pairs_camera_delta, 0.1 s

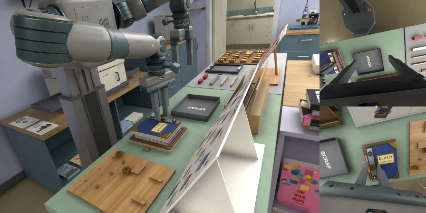R 8 34 774, 11 90 42, -76 35 -55, 31. L 110 -185 931, 11 90 43, 54 -42 73, 121. Camera 431, -11 -90 -42

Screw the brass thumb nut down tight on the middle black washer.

R: position x=+1 y=+0 z=+0 rotation rx=-4.3 ry=-34.2 rz=-16.0
